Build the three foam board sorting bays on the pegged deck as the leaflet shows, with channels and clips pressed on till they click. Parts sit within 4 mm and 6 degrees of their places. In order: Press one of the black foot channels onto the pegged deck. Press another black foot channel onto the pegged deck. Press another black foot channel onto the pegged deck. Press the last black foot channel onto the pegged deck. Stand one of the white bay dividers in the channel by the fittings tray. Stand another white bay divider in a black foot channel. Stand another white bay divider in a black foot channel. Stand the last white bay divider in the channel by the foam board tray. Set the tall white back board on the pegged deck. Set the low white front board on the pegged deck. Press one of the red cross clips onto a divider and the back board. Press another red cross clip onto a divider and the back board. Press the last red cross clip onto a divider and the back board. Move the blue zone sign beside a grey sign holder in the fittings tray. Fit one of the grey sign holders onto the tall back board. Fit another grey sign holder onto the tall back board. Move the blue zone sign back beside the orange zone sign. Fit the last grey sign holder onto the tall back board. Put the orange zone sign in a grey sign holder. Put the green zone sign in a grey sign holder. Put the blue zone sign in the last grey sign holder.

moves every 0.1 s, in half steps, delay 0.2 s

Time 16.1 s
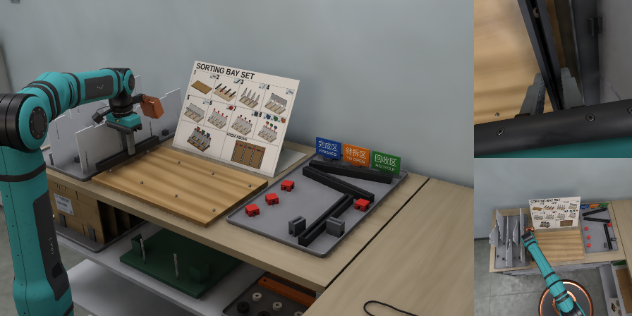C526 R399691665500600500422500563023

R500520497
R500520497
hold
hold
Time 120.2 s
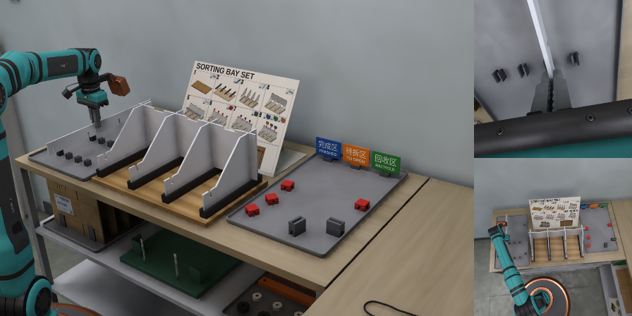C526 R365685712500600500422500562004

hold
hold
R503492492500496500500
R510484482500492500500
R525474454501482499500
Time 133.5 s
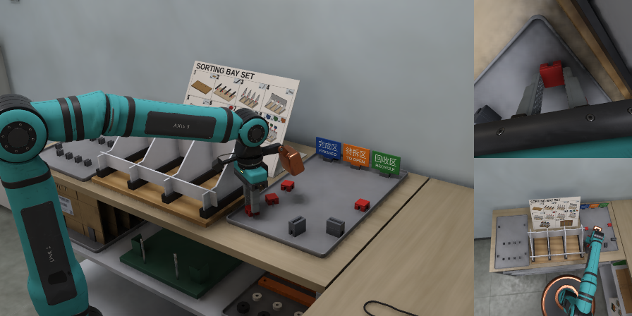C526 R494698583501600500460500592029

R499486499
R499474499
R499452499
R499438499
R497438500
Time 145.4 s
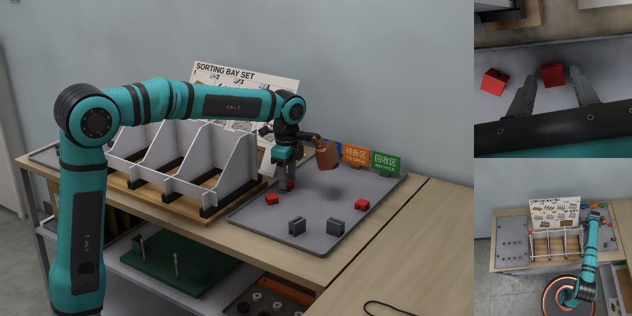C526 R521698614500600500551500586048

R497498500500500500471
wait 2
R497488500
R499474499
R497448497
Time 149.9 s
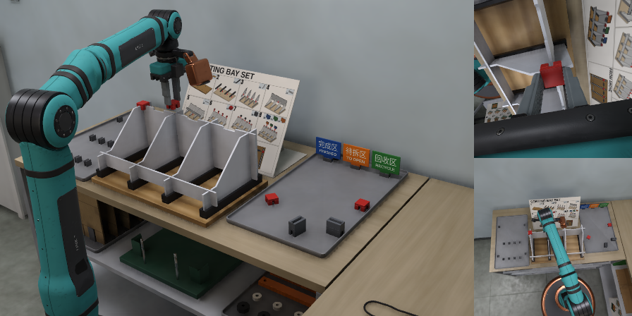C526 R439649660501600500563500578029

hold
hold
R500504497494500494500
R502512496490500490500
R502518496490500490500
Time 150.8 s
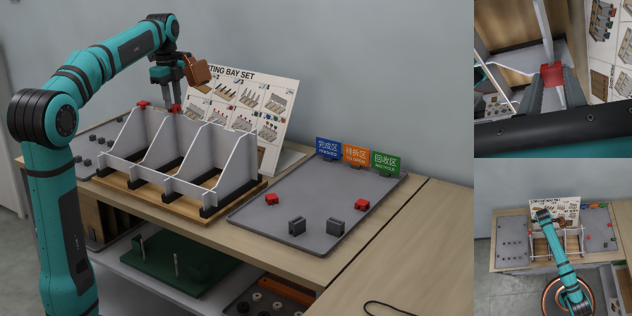C526 R440652660506600495563500578029

R499520499
R499514499
hold
hold
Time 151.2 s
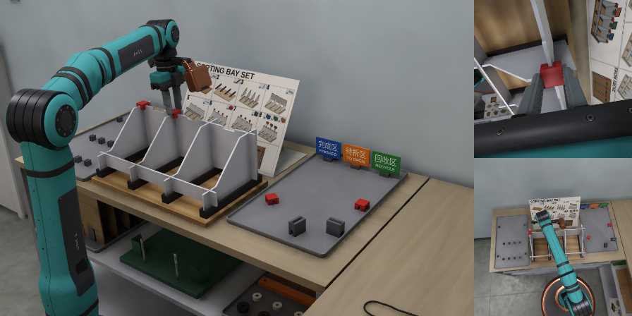C526 R440656660506600495563500578029

R500506497
R500502497500500500515
R500502497500500500514
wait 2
R499494499
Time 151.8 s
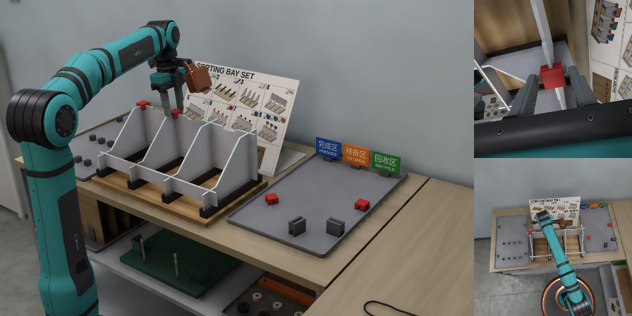C526 R440657660506600495563500578043

R499482499
R503468497
R517460486
R537462476500500500505
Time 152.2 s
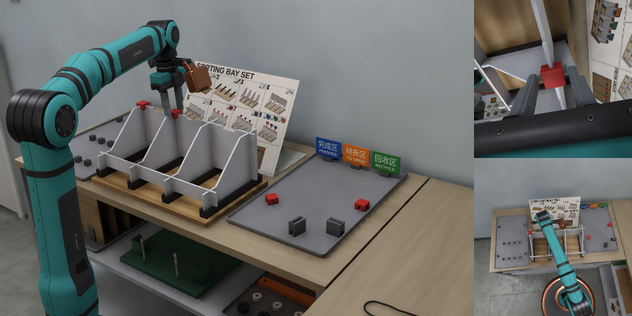C526 R440656660506600495563500578043

R570474455
R602490439501500501500
R624500424
R632504419501502501500
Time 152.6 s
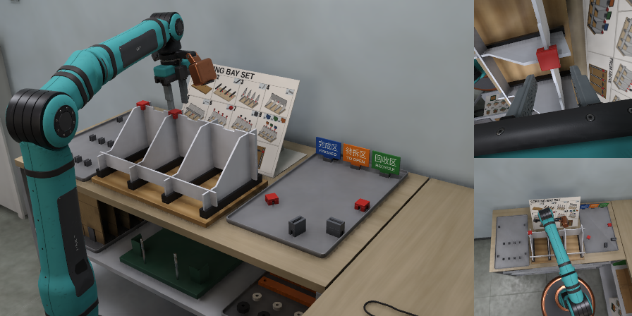C526 R445650656506600495563500578048

R635506416
R637506417501502501500
R637506417
R637504417
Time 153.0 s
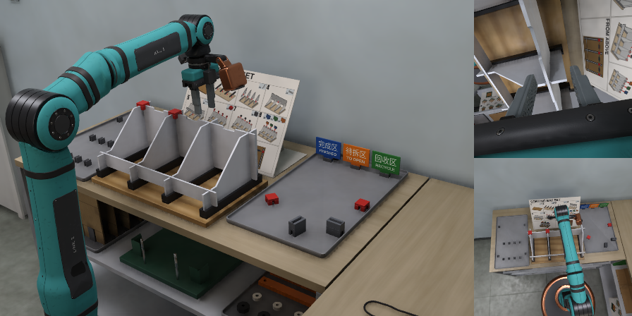C526 R467650643504600496563500577048

R637506417501500499500
R637508417
R637518417500502500500
R635528419500502500500
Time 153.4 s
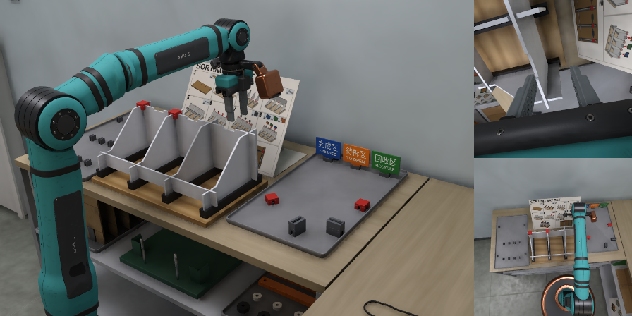C526 R490652629503600497563500577048

R632542421
R628552423500502500500
R624562424501500501500
R624566424
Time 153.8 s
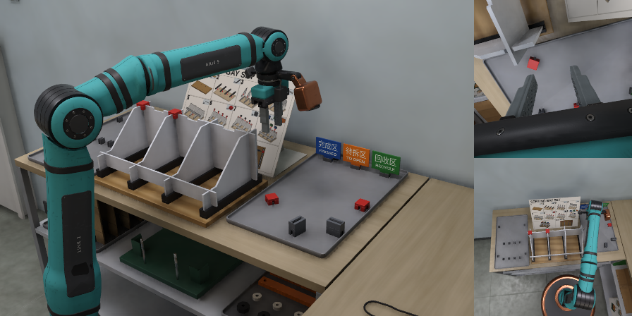C526 R514656616502600498564500577048

R622570425
R622570425501502499500
R621570427
R622570428500502500500
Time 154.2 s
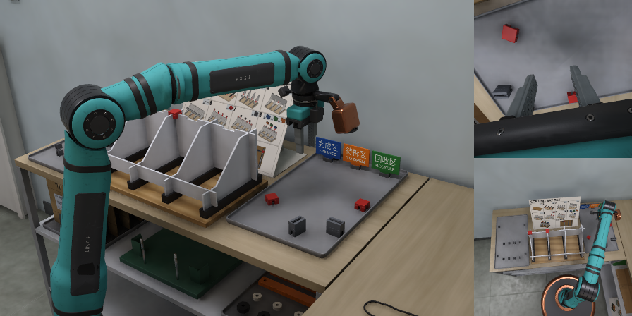C526 R535667602501600499564500577048

R616568431
R606564438500500500500
R582550450
R555534465501502499500
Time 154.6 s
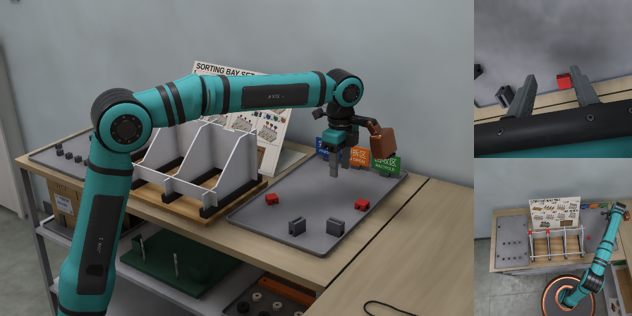C526 R556680590500600499565500576048

R529518481
hold
hold
hold
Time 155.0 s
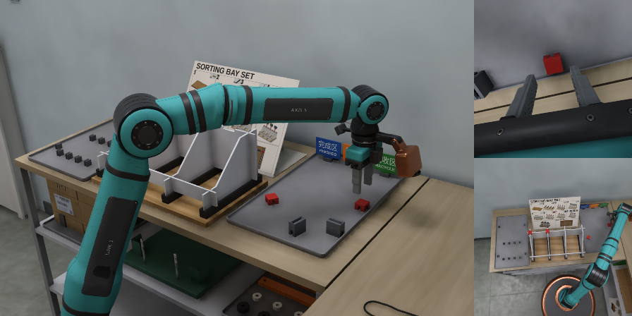C526 R568687583500600500565500576048

hold
hold
R497496500
R496496501
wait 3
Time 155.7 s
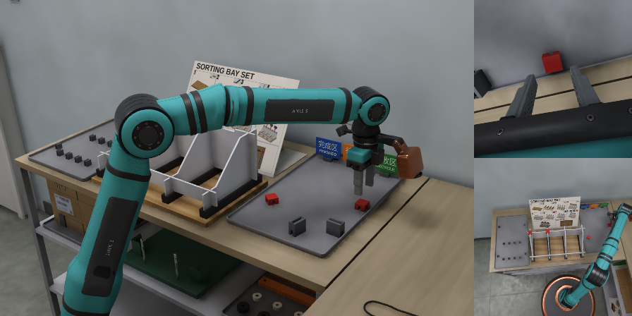C526 R568687583500600500565500576048

R497508500
R497522500
R496540501500498500500
R497550500
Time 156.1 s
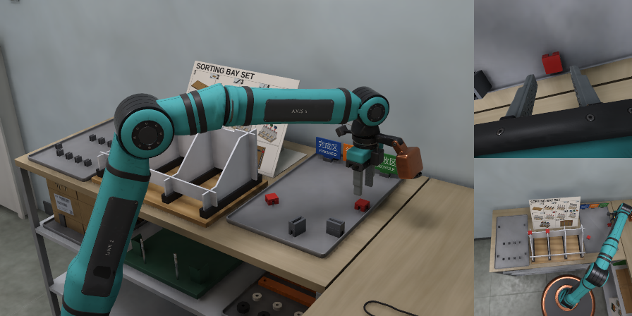C526 R568688583500600500565500576048

R496544498
R496530498
R496514498
hold
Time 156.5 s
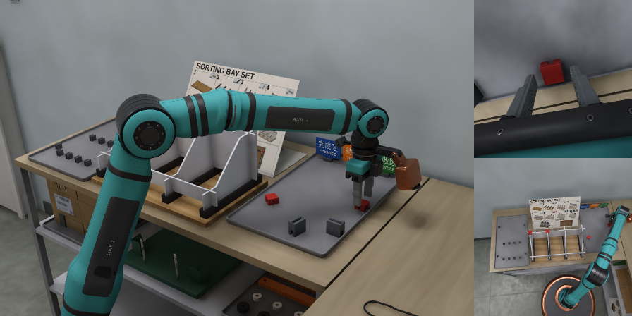C526 R568696583500600500565500576048

hold
hold
R499496499500500500460
R497496500500500500460
R497496500500500500460
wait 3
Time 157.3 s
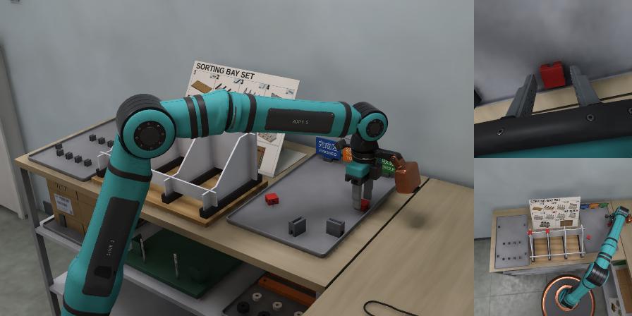C526 R568698583500600500565500576048

R499496499500500500463
hold
R499492499
R497482500
R497462500
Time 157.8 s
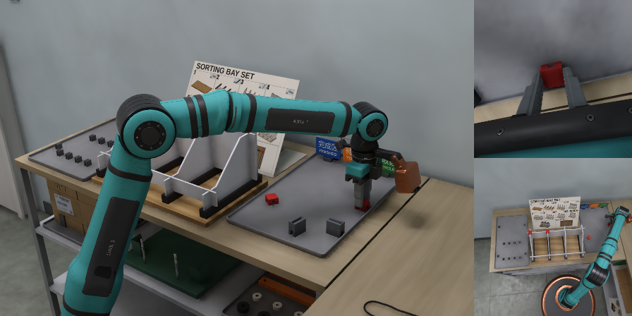C526 R568698583500600500565500576029

R497442500
R497434500
R499442499
R499462499
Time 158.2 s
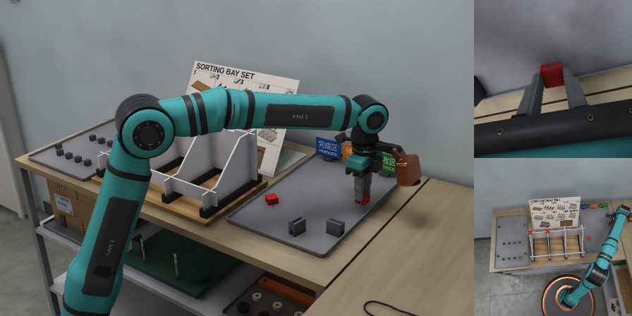C526 R568691583500600500565500576029

R499480499
hold
hold
hold
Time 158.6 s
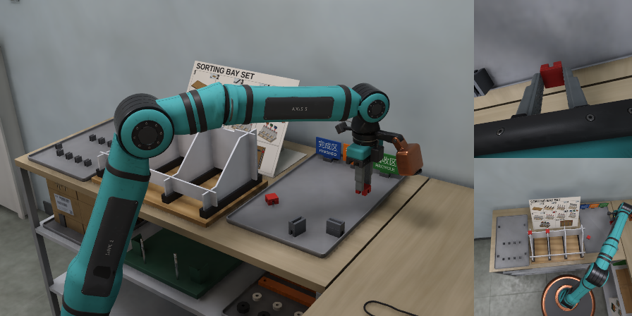C526 R568685583500600500565500576029

R491488503
R480480508
R454464521
R427452536
R400440551
R384432561
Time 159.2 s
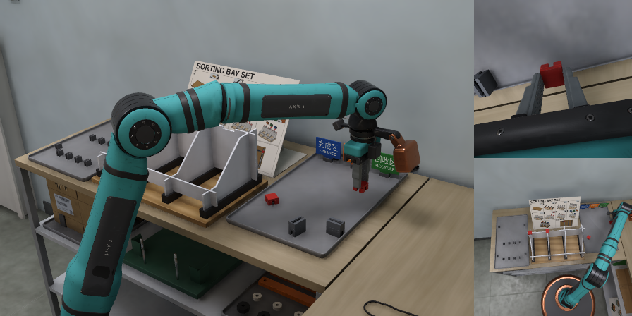C526 R565683585500600500565500576029

R377426565500498500500
R374426565
R372424566
R372426566
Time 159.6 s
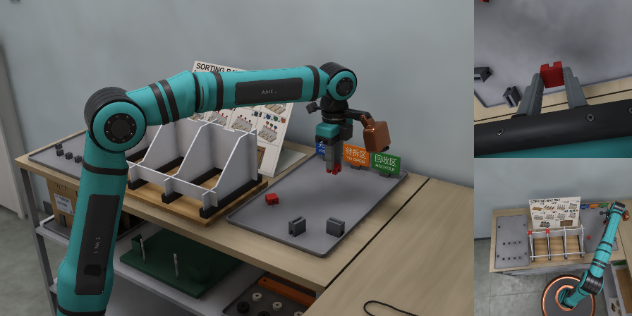C526 R547672594501600500565500576029

R371426567
R371426567501498501500
R368428567
R368434567
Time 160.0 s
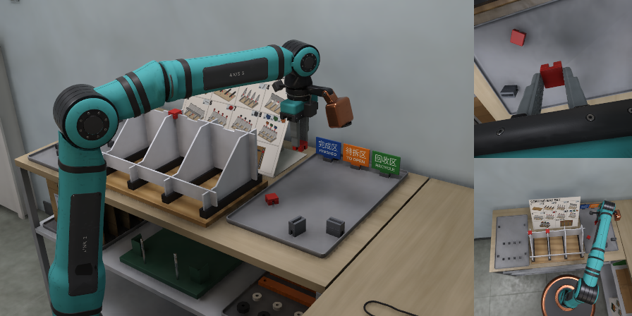C526 R526660606501600499564500577029

R365446570
R362462573
R361474574501498501500
R359484573
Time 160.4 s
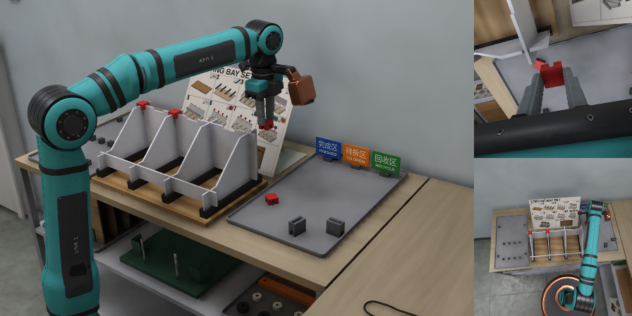C526 R504649618501600500564500577029

R365496570
R375510563
R404516550
R431514535
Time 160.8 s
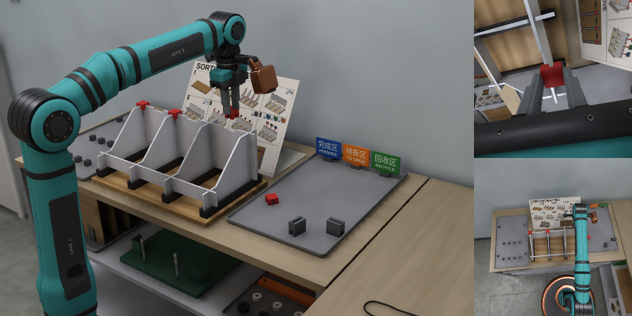C526 R481646631501600500563500578029

R463508519
hold
hold
hold
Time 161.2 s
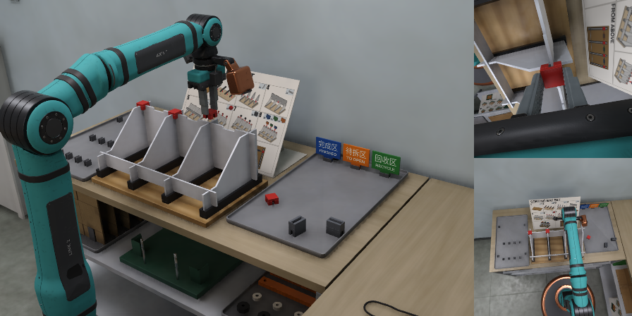C526 R467649638500600500563500578029

hold
hold
hold
R500498497
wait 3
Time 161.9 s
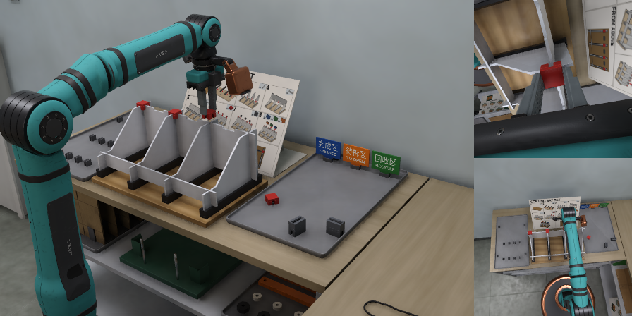C526 R467649638500600500563500578029

R499506499
R499514499500498500500
R500520497
R500522497
R497522497
